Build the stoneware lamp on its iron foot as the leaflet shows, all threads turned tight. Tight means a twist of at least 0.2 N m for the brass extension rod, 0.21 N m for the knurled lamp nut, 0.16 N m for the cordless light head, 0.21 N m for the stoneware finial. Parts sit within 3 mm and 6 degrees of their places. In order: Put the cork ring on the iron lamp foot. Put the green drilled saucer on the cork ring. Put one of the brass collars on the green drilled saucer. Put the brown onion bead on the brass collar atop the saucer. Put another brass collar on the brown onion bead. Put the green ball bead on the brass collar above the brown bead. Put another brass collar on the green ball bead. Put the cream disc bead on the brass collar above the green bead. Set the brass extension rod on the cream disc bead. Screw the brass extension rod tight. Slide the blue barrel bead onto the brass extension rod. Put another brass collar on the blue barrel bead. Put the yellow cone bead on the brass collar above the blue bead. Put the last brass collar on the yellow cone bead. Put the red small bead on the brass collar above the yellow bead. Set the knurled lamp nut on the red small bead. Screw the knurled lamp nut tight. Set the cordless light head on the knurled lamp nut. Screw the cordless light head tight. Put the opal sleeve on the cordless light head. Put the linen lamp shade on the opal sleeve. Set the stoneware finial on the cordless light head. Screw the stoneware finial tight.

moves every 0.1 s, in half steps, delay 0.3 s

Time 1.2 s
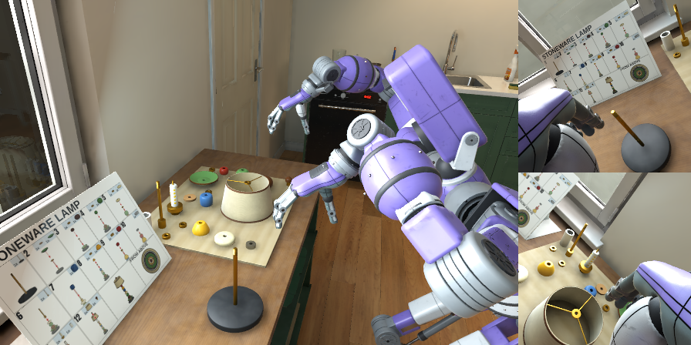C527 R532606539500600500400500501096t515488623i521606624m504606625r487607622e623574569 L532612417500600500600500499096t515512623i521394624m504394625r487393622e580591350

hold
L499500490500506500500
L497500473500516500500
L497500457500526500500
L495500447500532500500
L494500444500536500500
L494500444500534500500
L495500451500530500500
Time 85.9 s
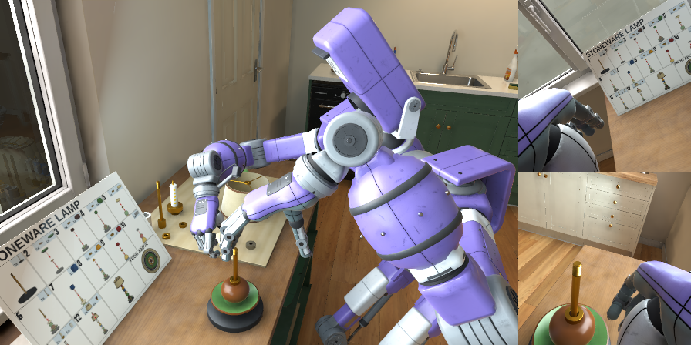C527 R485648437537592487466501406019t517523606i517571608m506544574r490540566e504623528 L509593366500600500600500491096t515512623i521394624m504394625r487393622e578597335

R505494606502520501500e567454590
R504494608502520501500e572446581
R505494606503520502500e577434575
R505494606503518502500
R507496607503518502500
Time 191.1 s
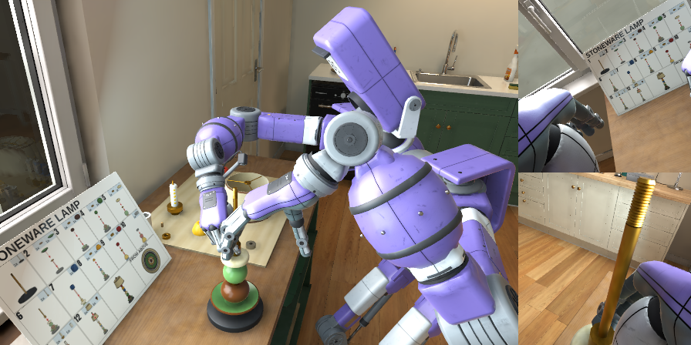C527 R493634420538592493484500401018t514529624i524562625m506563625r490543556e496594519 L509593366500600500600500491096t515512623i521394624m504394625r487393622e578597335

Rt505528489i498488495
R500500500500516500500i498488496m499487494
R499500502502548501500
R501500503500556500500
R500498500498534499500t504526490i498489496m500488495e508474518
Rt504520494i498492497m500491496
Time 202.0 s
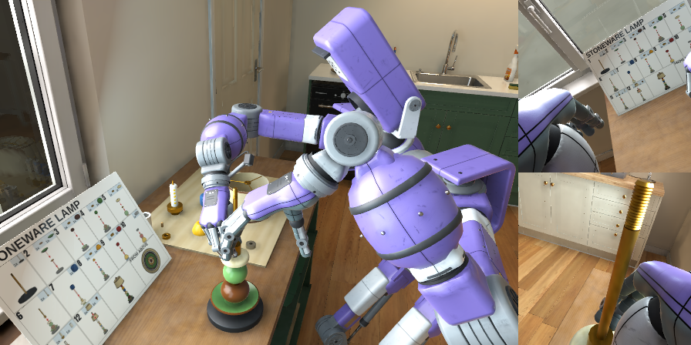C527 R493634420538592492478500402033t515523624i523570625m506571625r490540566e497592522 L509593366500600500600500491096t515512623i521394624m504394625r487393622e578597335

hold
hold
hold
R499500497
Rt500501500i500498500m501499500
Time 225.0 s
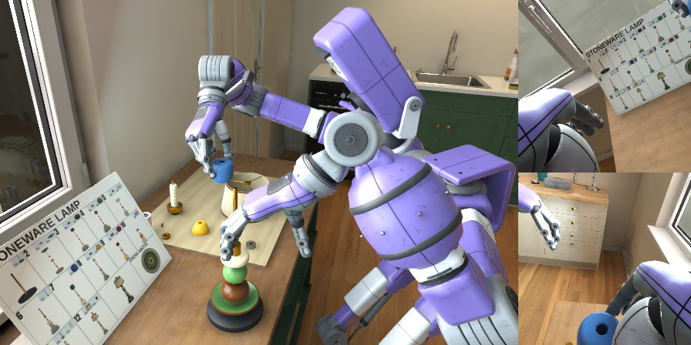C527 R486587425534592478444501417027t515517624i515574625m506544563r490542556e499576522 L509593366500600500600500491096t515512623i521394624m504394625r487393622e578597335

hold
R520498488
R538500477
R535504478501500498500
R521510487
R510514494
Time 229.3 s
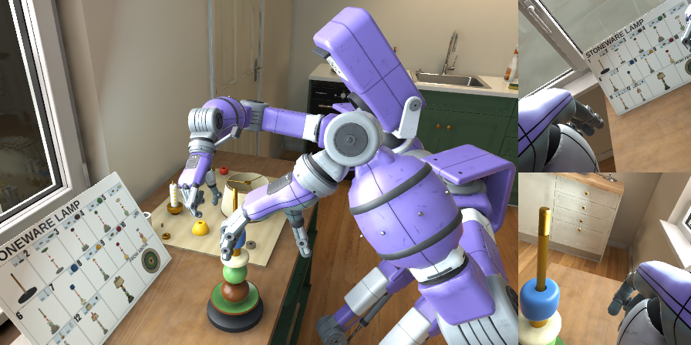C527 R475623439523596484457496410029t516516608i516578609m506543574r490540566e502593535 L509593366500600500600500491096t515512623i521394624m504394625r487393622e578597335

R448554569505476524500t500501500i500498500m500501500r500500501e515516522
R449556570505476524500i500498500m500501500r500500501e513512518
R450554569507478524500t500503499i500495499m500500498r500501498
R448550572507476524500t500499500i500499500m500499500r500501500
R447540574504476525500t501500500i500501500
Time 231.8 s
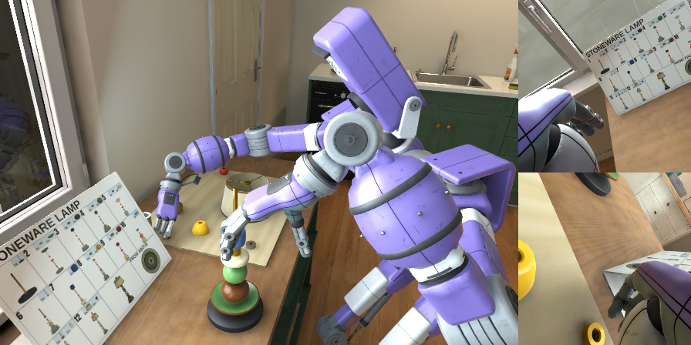C527 R434679492470595494518500402022t516521606i517573607m506543574r490540566e508616540 L509593366500600500600500491096t515512623i521394624m504394625r487393622e578597335

hold
hold
Rt501505501i501496501
hold
Ri500495500
Rt500502500i500495500
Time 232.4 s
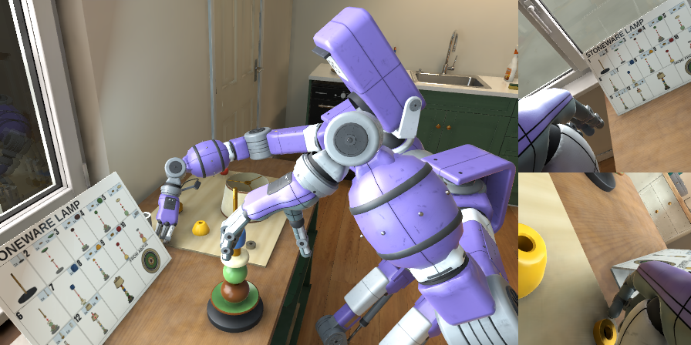C527 R434682492470595494518500402022t516521606i517573607m506543574r490540566e508618539 L509593366500600500600500491096t515512623i521394624m504394625r487393622e578597335

Ri500495500
Rt500502499i500495500
Rt500503499i500495500
Ri501495500
Rt500499500i500499500
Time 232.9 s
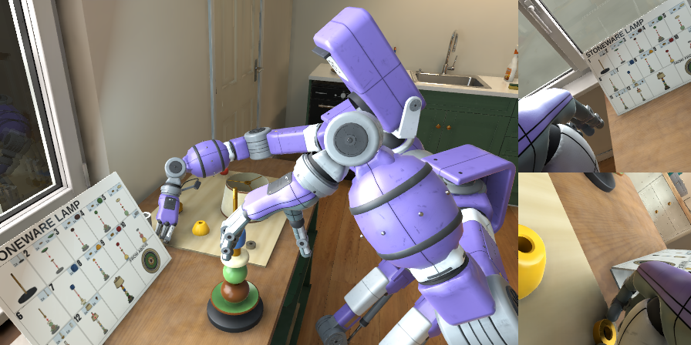C527 R434682492470595494518500402014t517526607i517567608m506543574r490540566e508618539 L509593366500600500600500491096t515512623i521394624m504394625r487393622e578597335

Rt500501499i500497498m500501498r500501498
Rt500502499m500500497r500500497
Rt501504499i501496499m500500497r500500497
Rm500500497r500500497
Rm500500497r500500497
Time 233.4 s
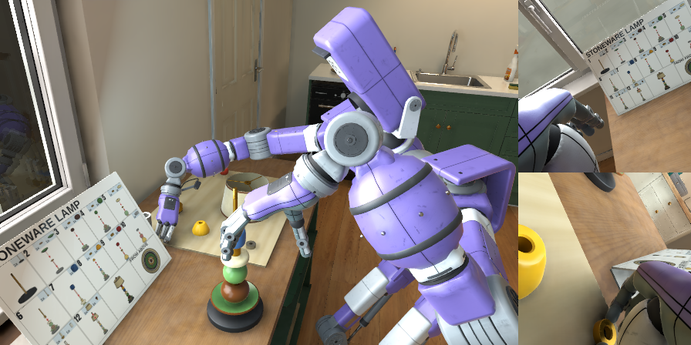C527 R434682492470595494518500402012t517527606i518565607m506544573r490540565e508618539 L509593366500600500600500491096t515512623i521394624m504394625r487393622e578597335

Rt500503499i500496499m500500497r500500497
R500486500m500500497r500501497
R500454500m500500497
R500422500t500501499m500501498r500501499e503464523
R500404500i501497499m500501500r500501500e503456523
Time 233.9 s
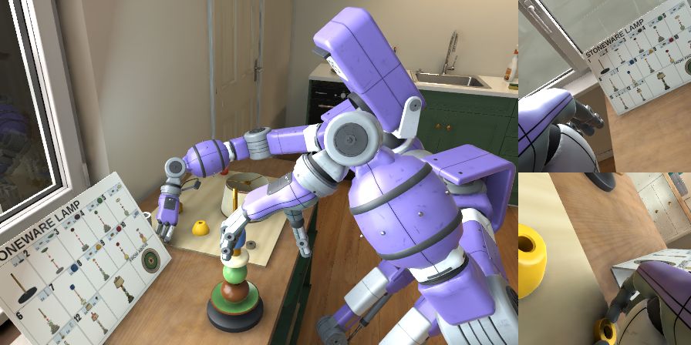C527 R434682492470595495518500402011t518528606i518565607m506543568r490540560e508618539 L509593366500600500600500491096t515512623i521394624m504394625r487393622e578597335

R501400498500500500500m500500501r500500501e502458517
R502396497m500500502r500500502e501458514
R506398490i500497499e501462510
R512398482e501462507
R522404469e502466505
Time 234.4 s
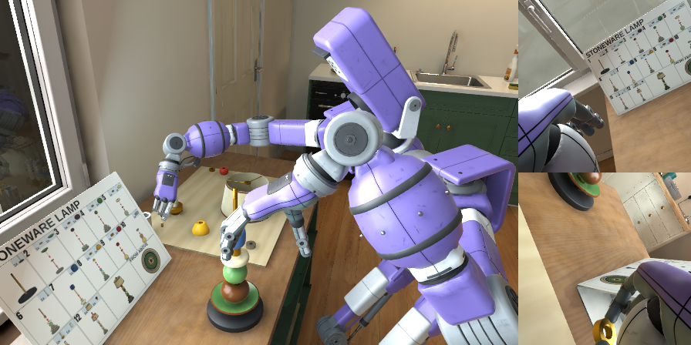C527 R434659492469595495518500402011t518528606i518565608m506544566r490542559e509609544 L509593366500600500600500491096t515512623i521394624m504394625r487393622e578597335

R530412459500502500500e500470504
R536420447e499472502
R543432439e496478495
R548440430498502499500e493480492
R553450424e491480488
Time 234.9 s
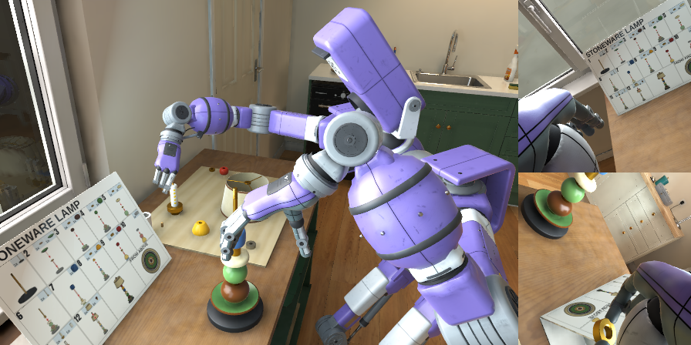C527 R440632484469595495516501401011t518528606i517565608m506544567r490542560e509599546 L509593366500600500600500491096t515512623i521394624m504394625r487393622e578597335

R555456421500502500500e490480485
R555458421500502500500
R557460422500502500500
R557458422498502499500
R555458421498502499500
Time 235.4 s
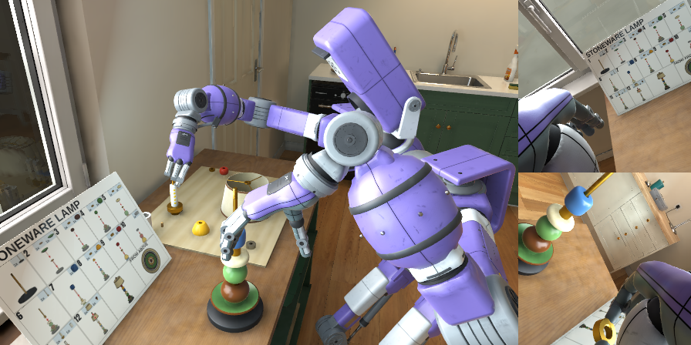C527 R454617464469595496515501401011t518528606i517565608m506544567r490542560e507593544 L509593366500600500600500491096t515512623i521394624m504394625r487393622e578597335

R555458421498502499500e477468455
R555458421500502500500e480466450
R554460423500502500500e481464444
R555460421498502499500e483464440
R554460423e487464438
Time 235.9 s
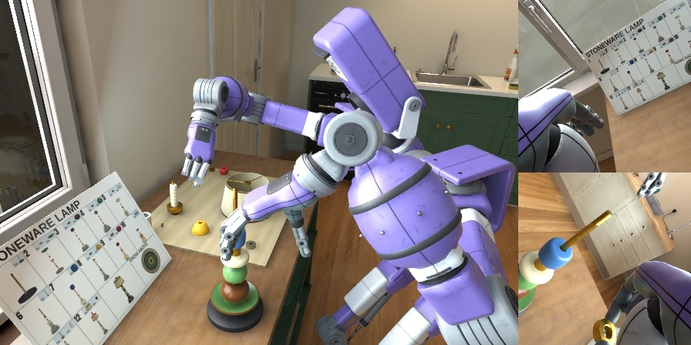C527 R470606443469595496512500401011t518528606i517565608m506544567r490542560e502586534 L509593366500600500600500491096t515512623i521394624m504394625r487393622e578597335

R550464431500502500500e491462438
R539472446
R527480464
R511492483
hold
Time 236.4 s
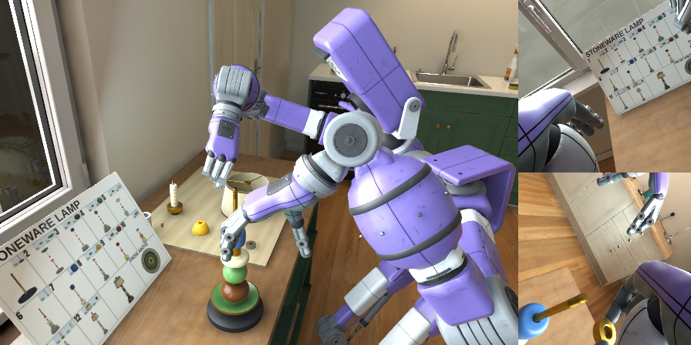C527 R484596423469595497510501401011t518528606i517565608m506544567r490542560e498576518 L509593366500600500600500491096t515512623i521394624m504394625r487393622e578597335

hold
R519502504497500501500
R538504505t499501500
R530510503
R512516500
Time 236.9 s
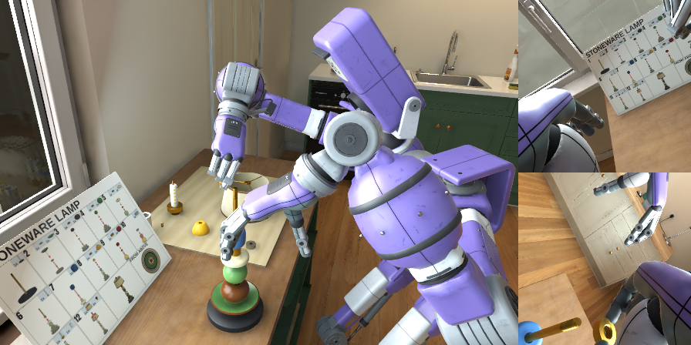C527 R487594419469595497510500401011t518528606i517565608m506544567r490542560e498574513 L509593366500600500600500491096t515512623i521394624m504394625r487393622e578597335

R500522500
R500522500499500497500
R500516500499500493500
R500512500501500487500
R498508499504500477500
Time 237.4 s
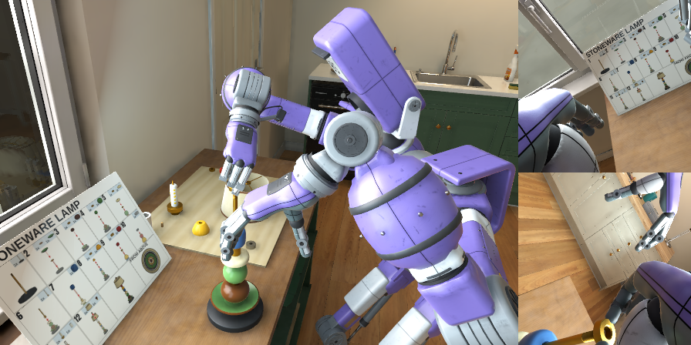C527 R492598420469595496510499401011t517528607i517565608m506544567r490542560e498575515 L509593366500600500600500491096t515512623i521394624m504394625r487393622e578597335

R498506499503500470500
R497504501503500465500
R497504501503500463500e496508486
R498504499504500463500
R498502499503500465500
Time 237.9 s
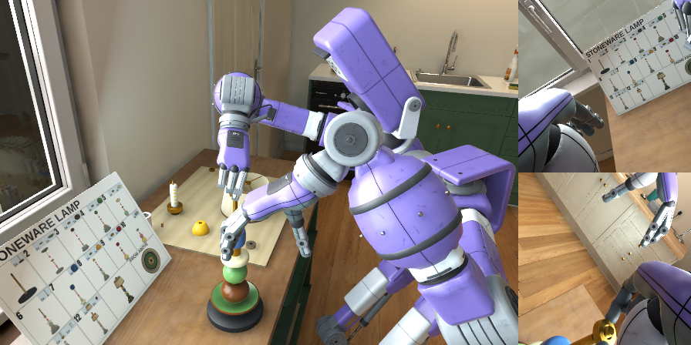C527 R493601420489599498510499400011t517528607i517565608m506544567r490542560e497579514 L509593366500600500600500491096t515512623i521394624m504394625r487393622e578597335

R498504499502500464500
R498506499503498465500
R498510499503498465500
R498518499503500470500
R498546499504500481500i501496499
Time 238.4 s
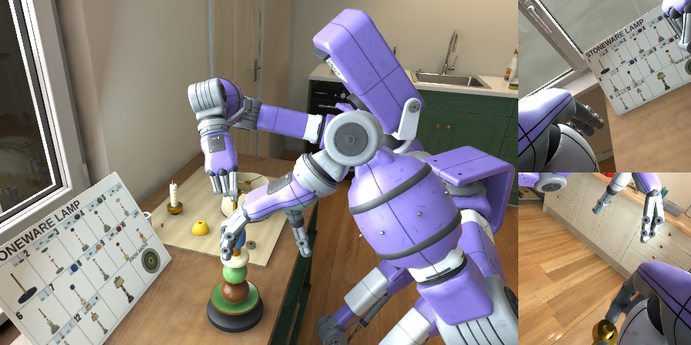C527 R494602420523597501510499400011t517528607i518565608m506544567r490542560e495583510 L509593366500600500600500491096t515512623i521394624m504394625r487393622e578597335

R500572500501500494500i501497499
R500578500e500536516
R498566499
R500548500
R500532500
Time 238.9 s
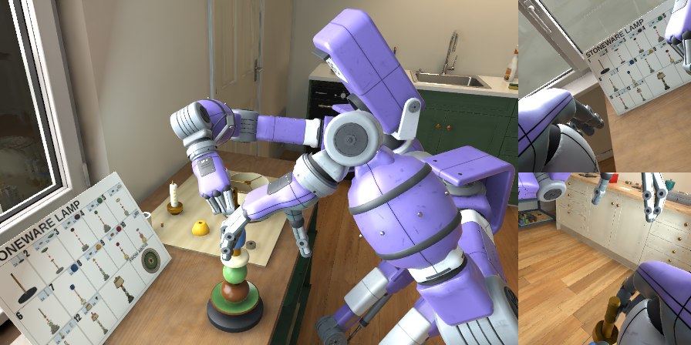C527 R494613420541591503510499401011t517528607i518565608m506544567r490542560e494592507 L509593366500600500600500491096t515512623i521394624m504394625r487393622e578597335

R500514500
hold
hold
Ri500498499
Rt500501500i500499500
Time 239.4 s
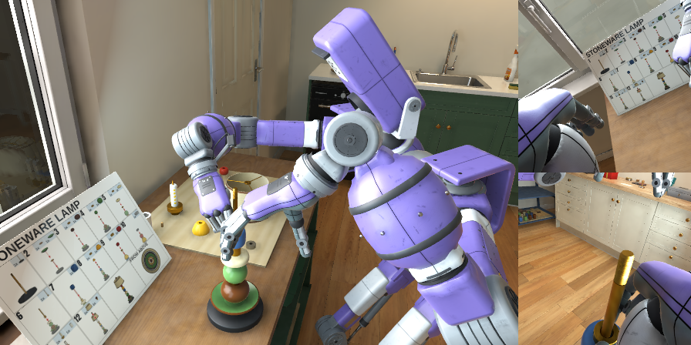C527 R494623420540591503510499401012t517528607i518565608m506544567r490542560e494597509 L509593366500600500600500491096t515512623i521394624m504394625r487393622e578597335

Rt500499500i500501500
Rt500498500i500501500
Rt500497500i500502500
Rt500497500i500502500
Rt500497500i500504500
Ri499503500m500500503r500499503
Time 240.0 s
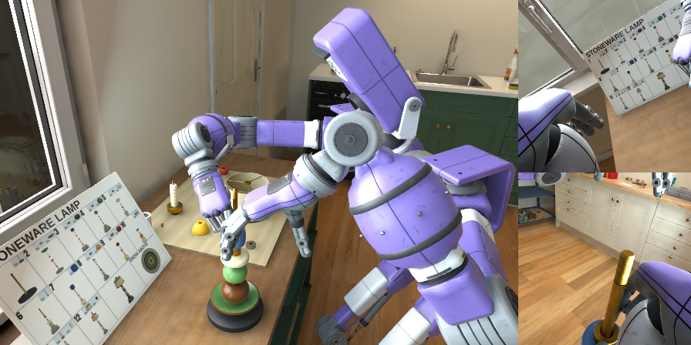C527 R494623420540591503510499401013t517527607i518566608m506544567r490542560e494597509 L509593366500600500600500491096t515512623i521394624m504394625r487393622e578597335

Rm500499505r500499504
Rm500499505r500499504
Rr500500503
Rm500500502r500500502
R498494499
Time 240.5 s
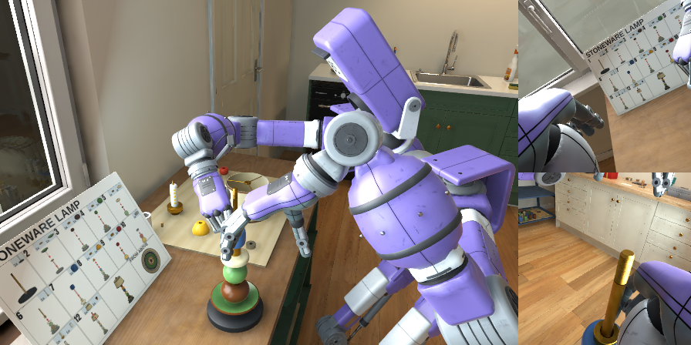C527 R494623420540591503510499401019t517523607i517570608m506544570r490541563e494597509 L509593366500600500600500491096t515512623i521394624m504394625r487393622e578597335

R488474498
R473454499
R453452510500504500500
R442468527500510500500
R452506553502516501500e504496541
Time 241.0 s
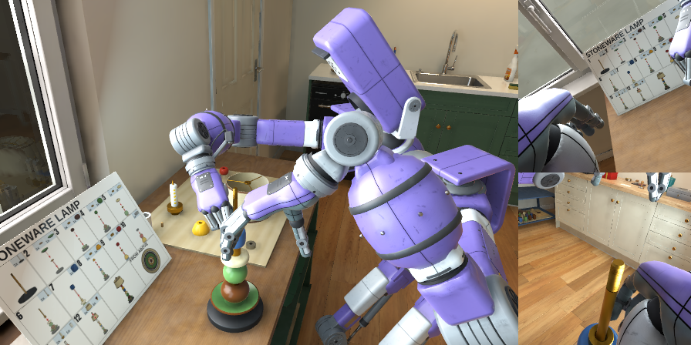C527 R492619420540591503510499401019t517523607i517570608m506543574r490540566e494596509 L509593366500600500600500491096t515512623i521394624m504394625r487393622e578597335

R466538577501520503500e513514580
R476552585501522503500e520526591
R477554586501524503500e528526593
R478554584501524503500e532524586
R477554586502524501500e538524583
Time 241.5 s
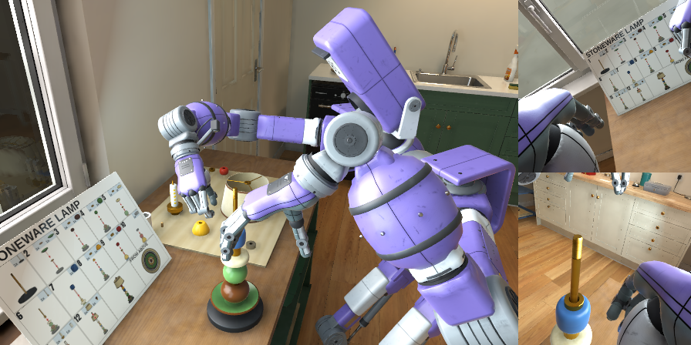C527 R480619433539592498497499400019t517523607i517570608m506543574r490540566e495594516 L509593366500600500600500491096t515512623i521394624m504394625r487393622e578597335

R477552586502522501500e538518572
R477554586502522501500e543516570
R478554584501522503500e543510563
R478552584501522503500
R478552584502524501500
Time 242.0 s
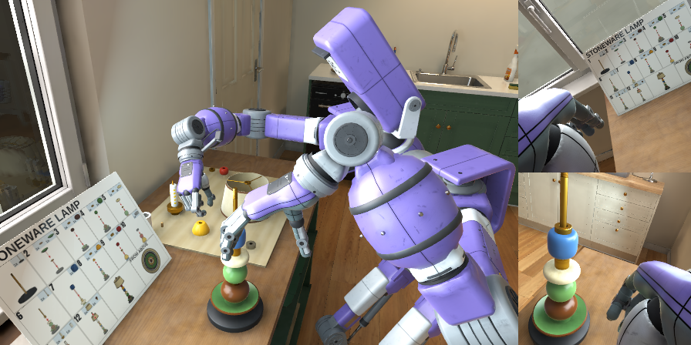C527 R474634456537593491475500403019t517523607i517570608m506543574r490540566e504601539 L509593366500600500600500491096t515512623i521394624m504394625r487393622e578597335

R477556586502524501500
R477556586501524503500
R477554586501524503500
R478552584501522503500
R479552582502522501500
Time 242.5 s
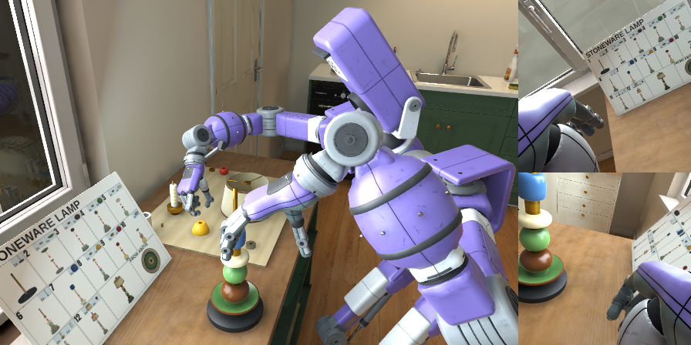C527 R467649479532593483454500411019t517523607i517570608m506543574r490540566e517603555 L509593366500600500600500491096t515512623i521394624m504394625r487393622e578597335

R483542568502518501500
R488532550502514501500
R494516527
R498506508
hold
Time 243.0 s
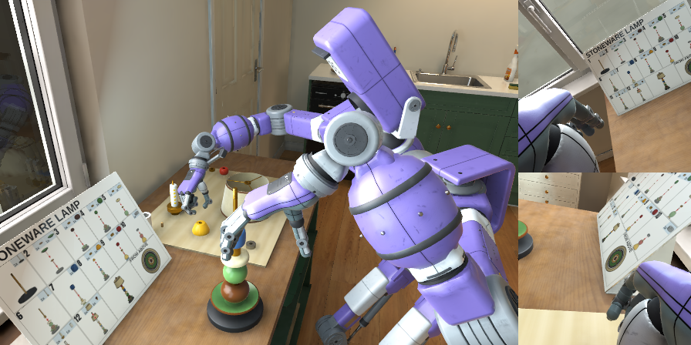C527 R461662500527594478437500422019t517523607i517570608m506543574r490540566e526604563 L509593366500600500600500491096t515512623i521394624m504394625r487393622e578597335

hold
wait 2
R501498498
hold
R501500498
hold
